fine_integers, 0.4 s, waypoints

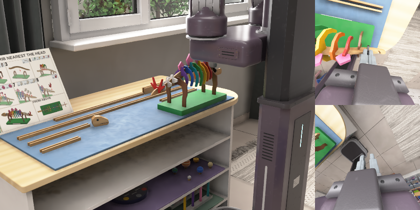R 144 -440 1008, 0 0 -100, -47 -88 0, 16. L 329 -226 898, 1 0 -100, 0 -100 0, 5. Base. Camera -695 1192 1280, 66 -68 -31, -72 -69 -2
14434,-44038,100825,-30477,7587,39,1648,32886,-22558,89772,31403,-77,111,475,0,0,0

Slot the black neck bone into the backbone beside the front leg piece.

14455,-44031,100827,-30482,7589,47,1648,32898,-22563,89716,31404,-77,116,1975,-1,18,1
